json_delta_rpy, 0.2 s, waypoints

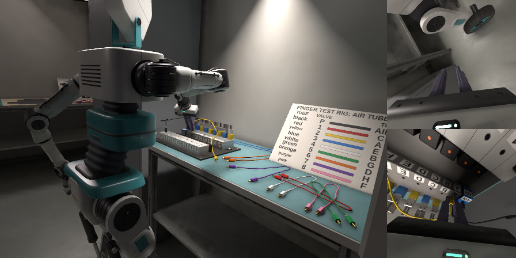R 559 128 923, 55 20 -81, -34 94 0, 12. L 63 372 513, 49 -19 -85, -77 36 -52, 30. Base. Camera -382 -810 1207, 70 68 -21, 71 -71 5

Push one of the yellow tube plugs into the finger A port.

{"right": {"position": {"x": -1.4, "y": -1.4, "z": -2.0}, "rotation": {"roll": -0.5, "pitch": 1.7, "yaw": 0.0}, "grip": 0.00}, "left": {"position": {"x": 0.2, "y": 0.5, "z": -0.3}, "rotation": {"roll": -0.3, "pitch": 0.0, "yaw": -0.1}}, "base": {"forward": -0.4, "left": 0.1, "turn_left": 0.0}}
